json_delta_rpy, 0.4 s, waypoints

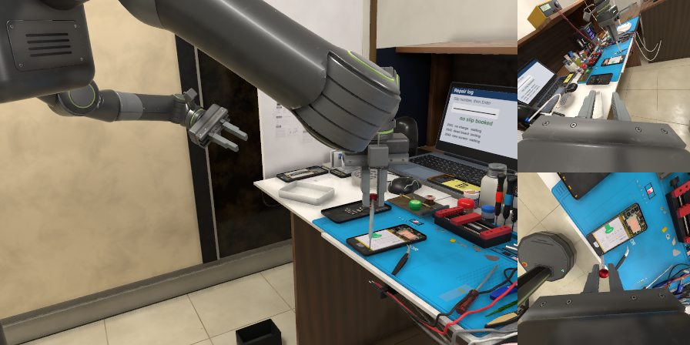R 366 -530 118, -1 0 -100, 28 -96 0, 15. L 563 -173 170, -18 -91 -37, -77 37 -53, 30. Camera -392 -607 428, 88 35 -31, 35 -93 -7

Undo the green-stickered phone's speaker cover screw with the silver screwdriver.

{"right": {"position": {"x": 0.3, "y": -1.0, "z": 2.6}, "rotation": {"roll": -0.1, "pitch": 0.0, "yaw": -0.1}, "grip": 0.00}, "left": {"position": {"x": 0.3, "y": -0.3, "z": -0.2}, "rotation": {"roll": 0.0, "pitch": 0.0, "yaw": 0.1}}}
